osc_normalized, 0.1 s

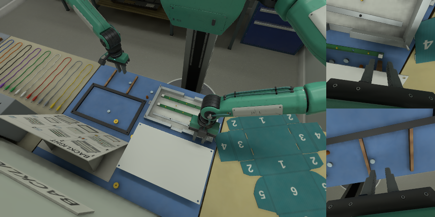R 299 -340 862, 0 0 -100, -1 -100 0, 22. L 519 166 843, 24 0 -97, -1 100 0, 28. Base. Camera 793 131 1549, -44 -21 -87, -38 93 -3

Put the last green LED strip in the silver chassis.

[0.000, 0.000, 0.000, 0.000, 0.000, 0.000, 0.60, 0.021, -0.002, -0.093, 0.000, 0.000, 0.000, 0.50, 0.000, 0.000, 0.000]
